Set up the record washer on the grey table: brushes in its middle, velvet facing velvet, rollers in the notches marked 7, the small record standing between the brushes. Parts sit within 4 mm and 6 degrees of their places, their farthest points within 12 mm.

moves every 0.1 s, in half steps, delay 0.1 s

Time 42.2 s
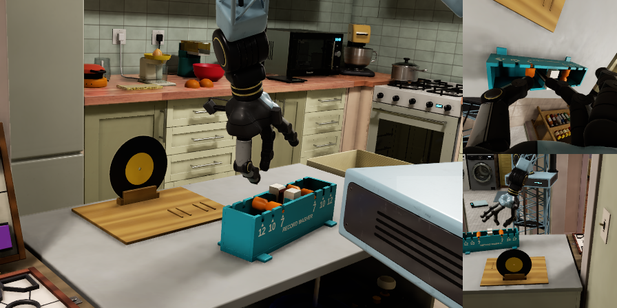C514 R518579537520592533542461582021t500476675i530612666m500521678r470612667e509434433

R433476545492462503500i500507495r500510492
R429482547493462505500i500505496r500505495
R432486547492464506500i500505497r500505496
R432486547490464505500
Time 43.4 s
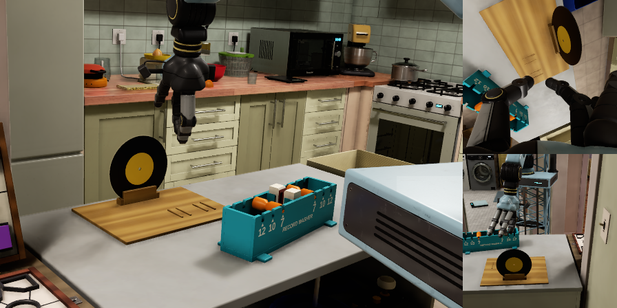C514 R474569566495598519467481592022t500476676i530626656m500521678r470619662e525438465

R425490549493464499500
R427492550491464498500r500503497
R433498545494468498500r500503497
R442508539496472499500
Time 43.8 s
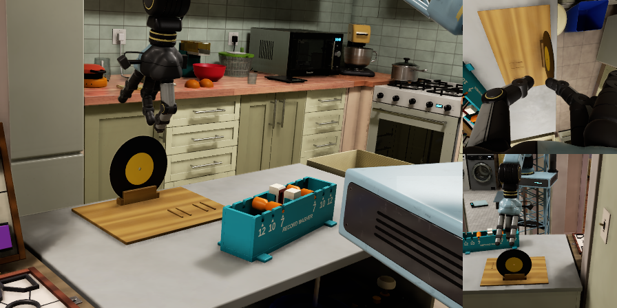C514 R458566577493599511443487581022t500476676i530625657m500521678r470617664e523452478

R463512524497480500500
R484514510497488500500r500506495
R497508503r500506495
R499506501
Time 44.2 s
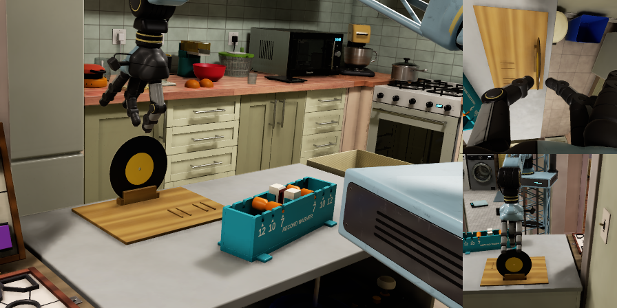C514 R451569581493600507433490573022t500476676i530625657m500521678r470616664e521466486

Rr500505496
Rr500505496
Rr500505496
Rr500504496
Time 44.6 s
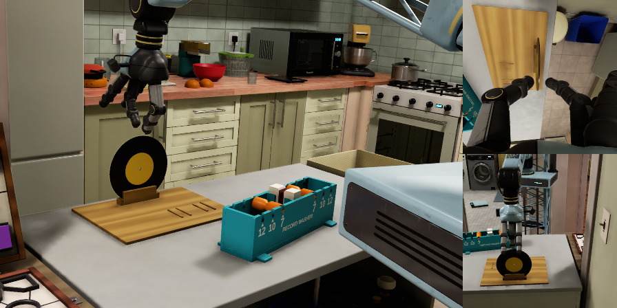C514 R451570581493599507433490573022t500476676i530625657m500521678r470621660e521467486

Rr500503497
hold
R500500500t500502500m500499501
R500508500t500501499m500500501
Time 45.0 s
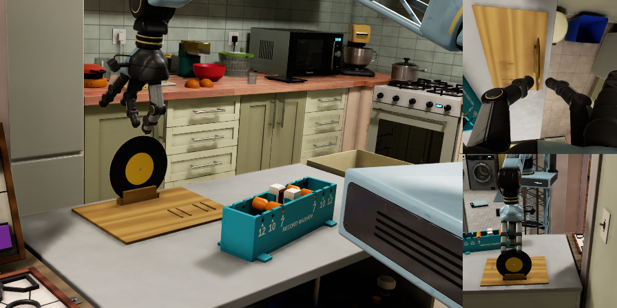C514 R451569581493599507433490573022t500476676i530625657m500521678r470624657e521467486

R497520500t500505498i500499501m500494498r500498502
R497532500501500499500t500502500i500500499m500498500r500501500
R497538500t500502500i500499500m500496499r500500501
R500536500t500506499i500498502m500490497r500497503
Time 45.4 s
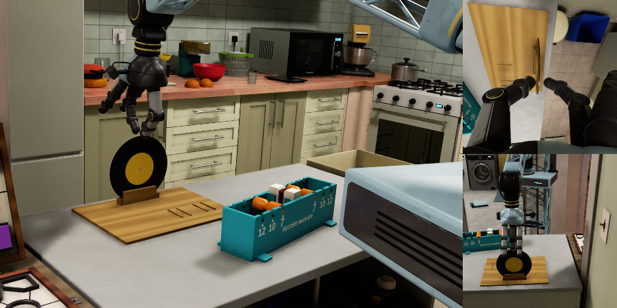C514 R450574581493599508433490573016t500479675i530623659m500518677r470625657e520469486

R501526501t500500501i500503497m500500501r500500499
R501514501t500503501m500499501r500501499
R500506500t500503501m500499502r500502498
Rt500504500
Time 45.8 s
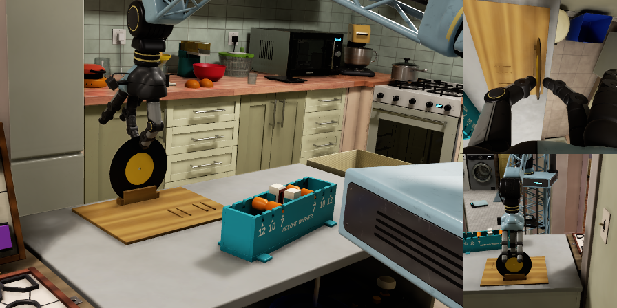C514 R450579581493599508433490573011t500481676i530621660m500516678r470624658e520472487

Rt500505500m500495500
R501500499t500505500m500495500
Rt500505500m500495500
Rt500505500m500496500
